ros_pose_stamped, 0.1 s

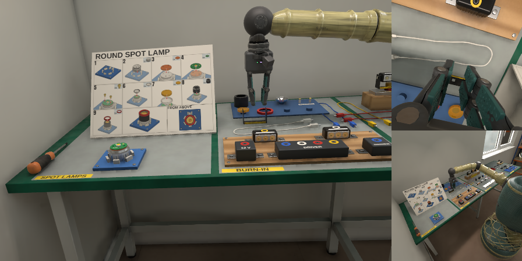R 752 -211 100, 0 1 -100, 62 78 1, 22. Base. Camera 62 479 367, 79 -51 -35, -56 -82 -7
pose: {position: {x: 0.7524, y: -0.2114, z: 0.0999}, orientation: {x: -0.329, y: -0.944, z: -0.004, w: 0.003}}
gripper: {position: 0.0221}
base: {forward: 0.0000, left: 0.0000, turn_left: 0.000}

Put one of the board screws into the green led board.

pose: {position: {x: 0.7602, y: -0.2731, z: 0.1004}, orientation: {x: -0.330, y: -0.944, z: -0.002, w: 0.002}}
